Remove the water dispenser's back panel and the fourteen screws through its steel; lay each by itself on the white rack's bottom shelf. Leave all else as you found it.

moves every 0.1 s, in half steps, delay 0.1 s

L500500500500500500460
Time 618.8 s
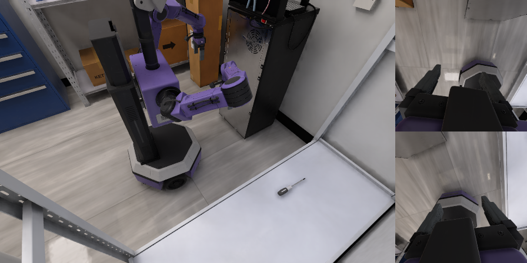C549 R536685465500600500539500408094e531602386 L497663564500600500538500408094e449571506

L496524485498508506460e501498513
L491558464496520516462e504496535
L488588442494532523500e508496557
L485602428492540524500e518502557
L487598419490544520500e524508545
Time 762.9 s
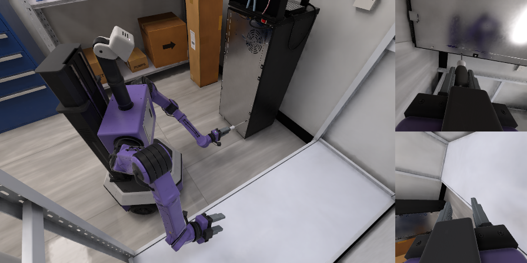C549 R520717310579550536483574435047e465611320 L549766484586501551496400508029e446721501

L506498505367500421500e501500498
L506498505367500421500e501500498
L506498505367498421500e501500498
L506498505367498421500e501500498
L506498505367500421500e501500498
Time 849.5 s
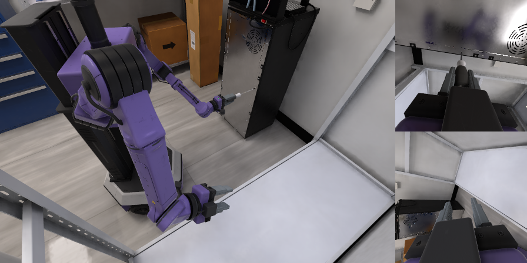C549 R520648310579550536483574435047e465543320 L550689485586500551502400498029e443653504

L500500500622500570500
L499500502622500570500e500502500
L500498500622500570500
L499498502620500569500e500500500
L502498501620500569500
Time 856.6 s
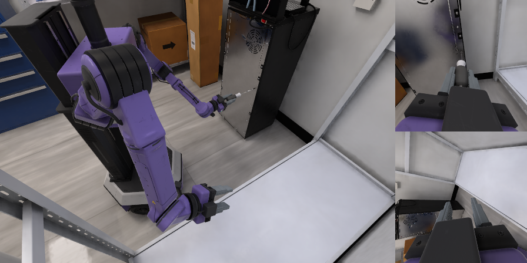C549 R520648310579550536483574435047e465543320 L550690485586500551547539421029e444653504

hold
hold
hold
hold
hold
L505498504460500476500
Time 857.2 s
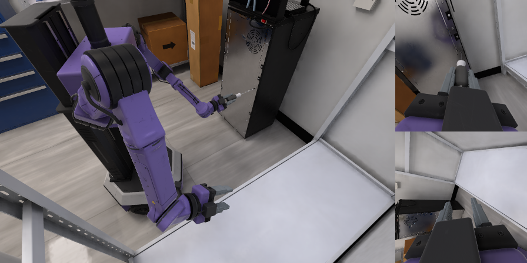C549 R520648310579550536483574435047e465543320 L550690485586500551544552427029e444652504

L506498505421500453500e500502497
L506498505387500434500e500502497
L506500505376500426500e497502498
L506500505371500422500e498500499
L506498505370500421500e501500498
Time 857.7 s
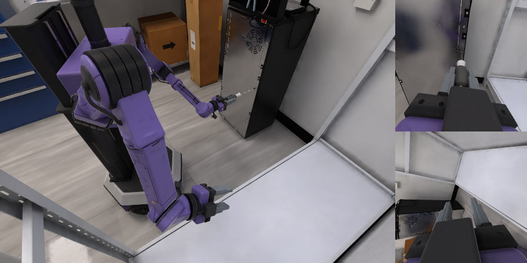C549 R520648310579550536483574435047e465543320 L550690485586500551551499414029e444653503

L506498505367500421500
L506498505367500421500e500500500
L506498505367500421500e498502499
L506498505368500423500e497502498
L506498505368500423500e500500497
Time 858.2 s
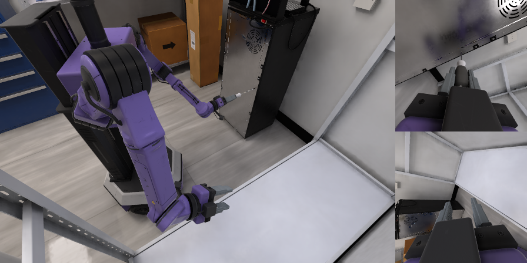C549 R520648310579550536483574435047e465543320 L550690485586500551526414457029e443653503

L506498505367500421500e501500498
L506500505367500421500e501500498
L506500505367500421500e501500498
L506500505368500423500e501500498
L506500505368500423500e501500498
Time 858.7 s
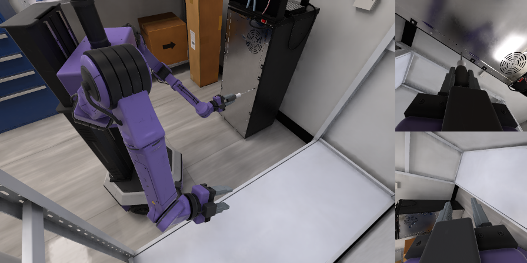C549 R520648310579550536483574435047e465543320 L550689485586500551476412541029e443653503

L506500505367500421500e501500498
L506500505367500421500e502500501
L506500505367500421500e502500501
L506498505368500423500e502500501
L506498505368500423500e500498500
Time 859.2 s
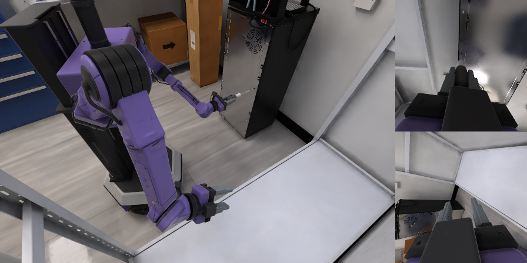C549 R520648310579550536483574435047e465543320 L550690485586500551449496586029e442654502

L506498505367500421500e500498500
L506500505367500421500e501498498
L506500505376500426500
L500500503416500449500
L497498500460500476500
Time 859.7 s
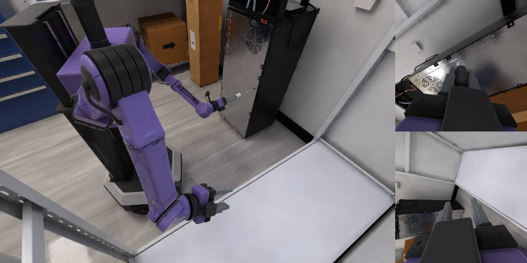C549 R520648310579550536483574435047e465543320 L550690485586500551472583548029e442654502

L496498499502500501500
L497498500528500515500e496502499
L498500499561500534500
L500500500587500550500
L500500500608500563500e500502500
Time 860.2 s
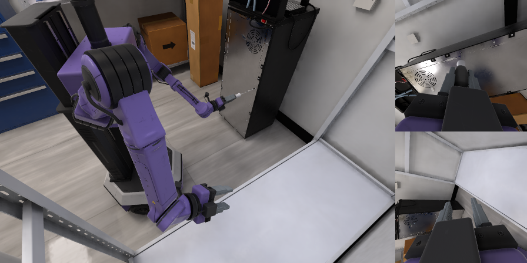C549 R520648310579550536483574435047e465543320 L550689485586500551473585545029e442654502

L500498500617500567500
L500500500620500569500e497502500
L500498500620500569500
L500498500620500569500e498500499
L500498500620500569500
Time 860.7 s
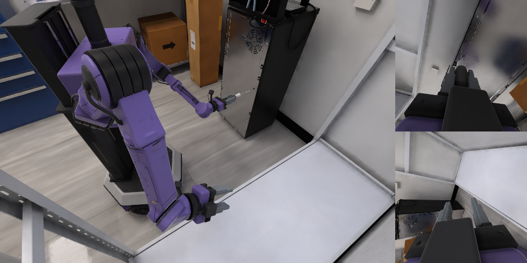C549 R520648310579550536483574435047e465543320 L550690485586500551449512585029e442654503

L500500500620500569500
L500500500620500569500e500500500
L500500500622500570500
L500500500622500570500
L502498501622500570500e500500500
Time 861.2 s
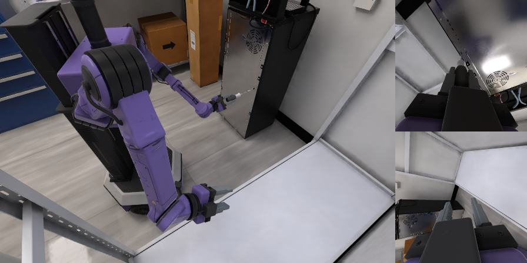C549 R520648310579550536483574435047e465543320 L550690485586500551465426558029e442654503

L502498501620500569500
L499498502620500569500
L500498500620500569500e500500500
L500500500620500569500
L500500500622500570500e500502497
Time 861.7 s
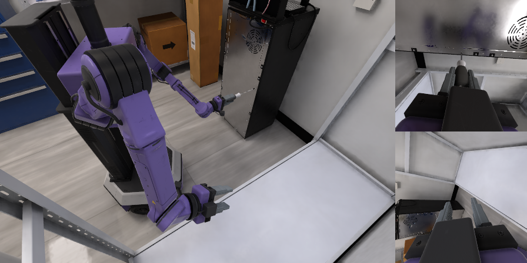C549 R520648310579550536483574435047e465543320 L550690485586500551506401490029e442653503

L500500500622500570500
L500498500622500570500e500500500
L500498500620500569500
L502498501620500569500e500500500
L500498500620500569500
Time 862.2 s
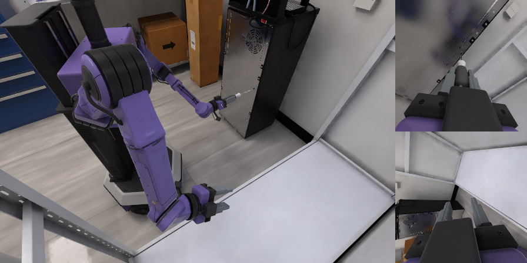C549 R520648310579550536483574435047e465543320 L550690485586500551547462421029e443653503

L502498501617500567500
L503498502596500555500e503498500
L506500505570500540500
L505498504541500522500
hold
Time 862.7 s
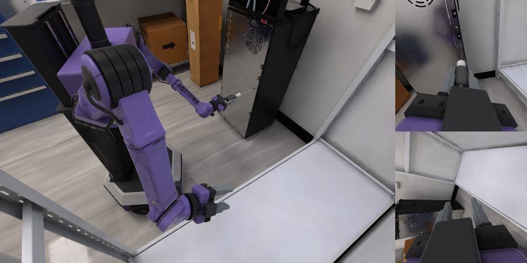C549 R520648310579550536483574435047e465543320 L550690485586500551546543422029e443653503

L503498502508500503500
hold
hold
hold
L505498504460500476500
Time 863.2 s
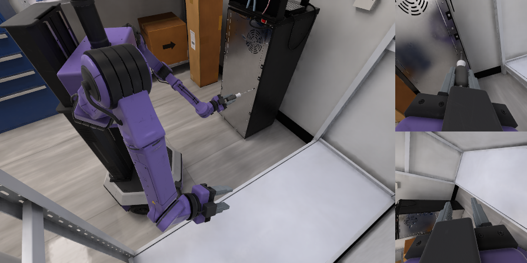C549 R520648310579550536483574435047e465543320 L550690485586500551544552426029e443653503

L506498505421500453500e501500498
L506500505389500432500e500502497
L506500505376500426500e500502497
L506498505371500422500e500500497
L506498505368500423500
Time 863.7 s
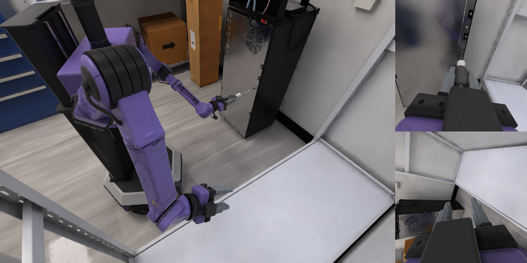C549 R520648310579550536483574435047e465543320 L550690485586500551551489415029e443653503

L506498505367500421500e500500500
L506498505367500421500
L506498505367500421500e498502499
L505498506367500421500e498500499
L505500506368500420500e498500499
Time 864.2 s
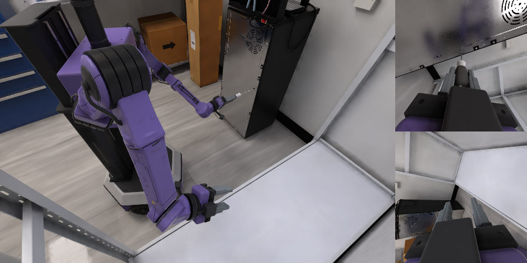C549 R520648310579550536483574435047e465543320 L550689485586500551522409465029e443654503

L505500506370500421500
L506500505368500423500e501500498
L506498505368500423500
L506498505367500421500
L506500505367500421500e501500498
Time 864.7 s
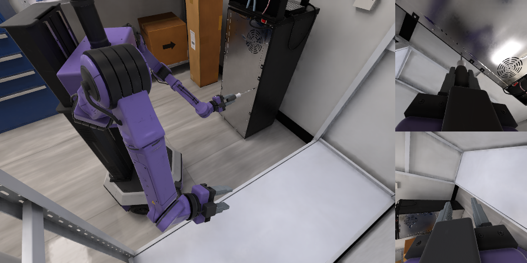C549 R520648310579550536483574435047e465543320 L550689485586500551471417549029e442654502

L505500506367500421500e498502499
L505500506367500421500e498502499
L506498505368500423500
L506498505368500423500e501500498
L506498505368500423500e501500498
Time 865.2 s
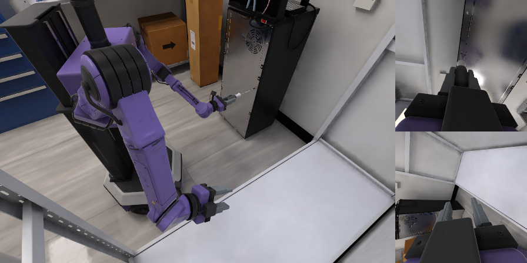C549 R520648310579550536483574435047e465543320 L550690485586500551449506586029e442654502

L506500505367500421500
L506500505367500421500e500500500
L506498505376500426500
L500498503416502449500
L497498500460500476500
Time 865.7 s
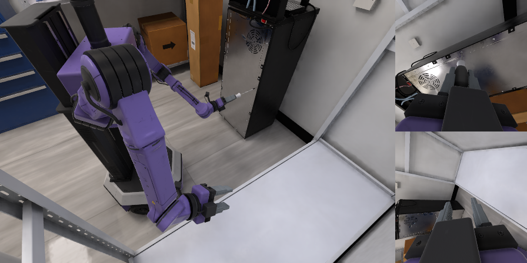C549 R520648310579550536483574435047e465543320 L550690485586500552475587542029e442654502

L497498500502500501500
L498498499528500515500
L498498499561500534500e496500499
L498500499587500550500
L500500500608500563500e497502498
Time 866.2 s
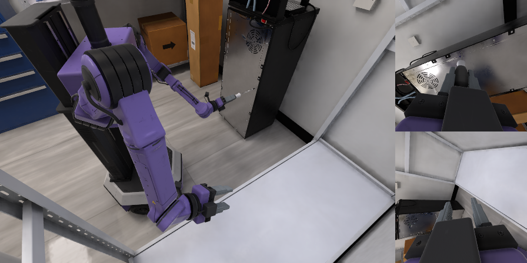C549 R520648310579550536483574435047e465543320 L550689485586500551470581550029e442654502

L500500500617500567500
L500498500620500569500e499500502
L500498503620500569500
L499498502620500569500e499500502
L500500500620500569500
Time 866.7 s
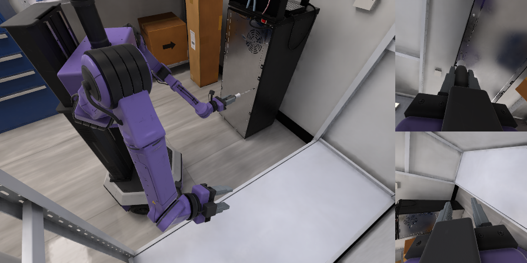C549 R520648310579550536483574435047e465543320 L549690484586500551449503586029e442654502

L502500501620500569500e498500499
L500500500620500569500
L500498500622500570500e497500500
L500498500622500570500
L500498500620500569500
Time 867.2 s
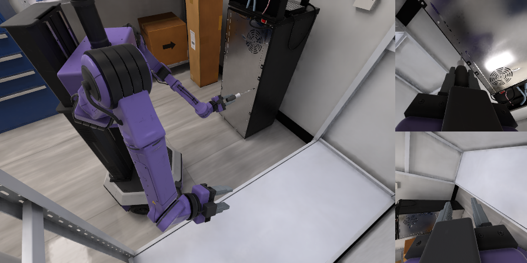C549 R520648310579550536483574435047e465543320 L549690484586500551470420552029e442654503

L502498501620500569500e500500500
L500500500620500569500
L500500500622500570500
L500500500622500570500e501500498
L500498500622500570500
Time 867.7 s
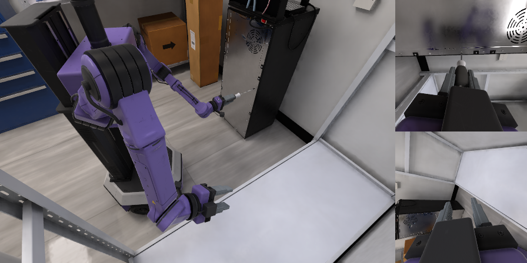C549 R520648310579550536483574435047e465543320 L549690484586500551516405473029e442654503

L500500500620500569500e498502499
L500498500620500569500
L500498500620500569500e498500499
L502498501620500569500
L500498500622500570500
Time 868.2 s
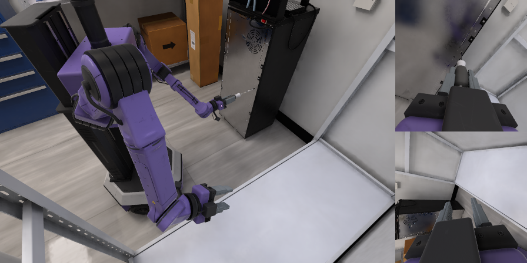C549 R520648310579550536483574435047e465543320 L549690484586501551549471418029e442654503

L502500501617500567500e501500498
L503500502596500555500
L506500505570500540500
L505498504541500522500
hold
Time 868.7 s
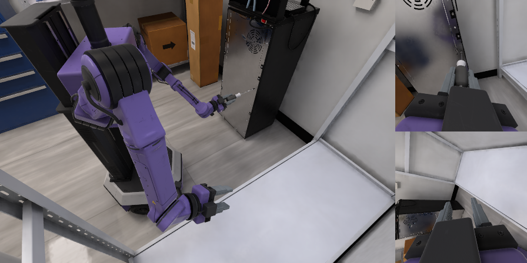C549 R520648310579550536483574435047e465543320 L550690485586500551545546424029e442654503

L503500502508500503500
hold
hold
hold
L505498504460500476500
L506498505421500453500e500500500
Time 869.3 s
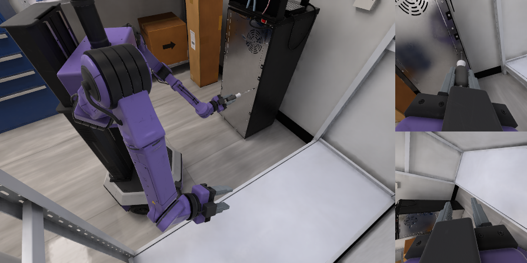C549 R520648310579550536483574435047e465543320 L550690485586500551544552427029e443654503

L505498506387500434500e497500500
L505498506376500426500e497502500
L505498506371500422500
L505498506370500421500e500500500
L506498505367500421500
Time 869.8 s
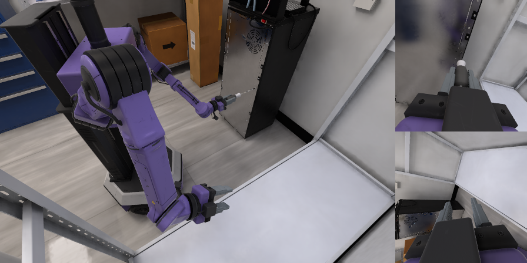C549 R520648310579550536483574435047e465543320 L550690485586500551550479416029e442654503

L506498505367500421500e500500497
L506498505367500421500e500500497
L505500506368500420500e498500499
L505498506367500421500
L505498506368500423500e502500501
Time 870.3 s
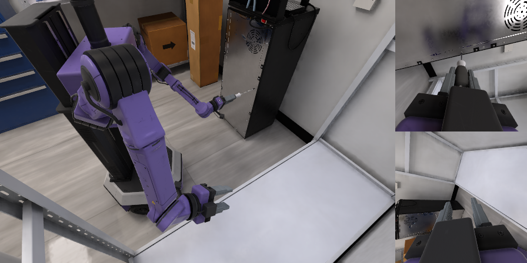C549 R520648310579550536483574435047e465543320 L550690485586500551516405473029e442654502

L506498505368500423500e501500498
L506498505368500423500e500500497
L506498505367500421500e502500497
L506498505367500421500e503500500
L506500505367500421500e503500500
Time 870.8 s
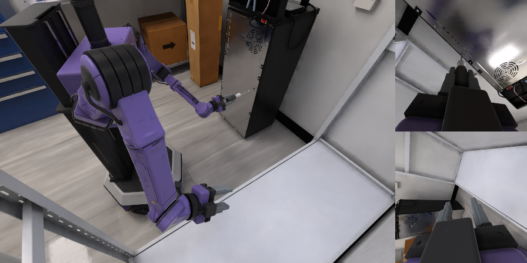C549 R520648310579550536483574435047e465543320 L550689485586500551467424556029e441654502

L506500505368500423500e503500500
L506498505368500423500e503500500
L506498505368500423500e502498501
L506498505367500421500e502498501
L505498506367500421500e502498501
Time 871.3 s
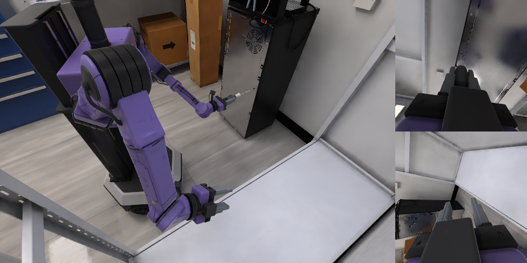C549 R520648310579550536483574435047e465543320 L550689484586500551449506586029e441654502

L505500506367500421500e502498501
L505500506376500426500
L500500503416500449500
L497498500462500478500
L496498499502500501500
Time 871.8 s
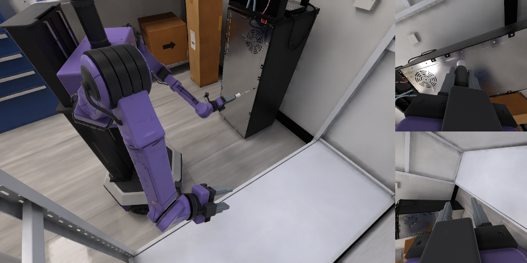C549 R520648310579550536483574435047e465543320 L550690485586500551478590537029e441654502

L498498499530500517500e494502498
L498500499560500533500
L500500500587500550500
L500500500608500563500e498502499
L500498500617500567500
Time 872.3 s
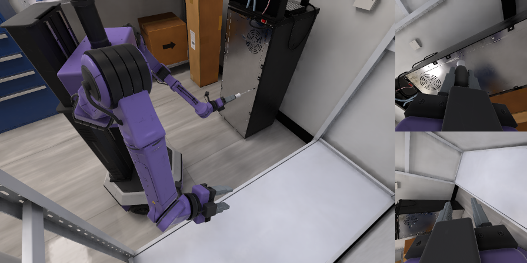C549 R520648310579550536483574435047e465543320 L549689484586500551467577555029e441654502

L500498500620500569500
L502498501620500569500e500500500
L500500500620500569500
L500500500620500569500e497502498
L502500501620500569500
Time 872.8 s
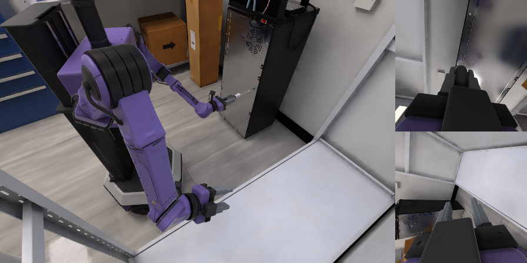C549 R520648310579550536483574435047e465543320 L549689484586500551449493586029e441654502

L500500500622500570500
L500498500622500570500e499500502
L499498502622500570500
L499498502620500569500e496502499
L500498500620500569500
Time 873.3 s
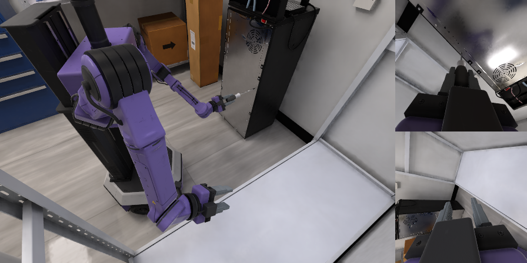C549 R520648310579550536483574435047e465543320 L549690484586500551474414545029e441654502

L500500500620500569500
L500498500620500569500e501500498
L500500500620500569500
L500498500622500570500e498502496
L500500500622500570500
